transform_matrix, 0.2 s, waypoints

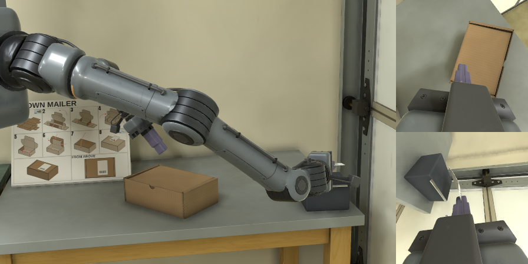R 623 -631 967, 96 24 -16, 13 11 98, 0. L 526 -141 963, 24 -56 -79, -97 -12 -21, 0. Base. Camera -778 -1293 1471, 76 59 -26, 61 -79 -3
right matrix: -0.254 0.133 0.958 0.623 0.964 0.114 0.239 -0.631 -0.077 0.985 -0.157 0.967; gripper: 0.000
left matrix: -0.025 -0.970 0.242 0.526 -0.822 -0.118 -0.558 -0.141 0.570 -0.213 -0.794 0.963; gripper: 0.000
base: 0.000 0.000 0.000

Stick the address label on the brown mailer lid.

right matrix: -0.253 0.133 0.958 0.623 0.964 0.114 0.239 -0.632 -0.077 0.985 -0.157 0.968
left matrix: -0.025 -0.970 0.242 0.526 -0.822 -0.118 -0.558 -0.141 0.569 -0.213 -0.794 0.963
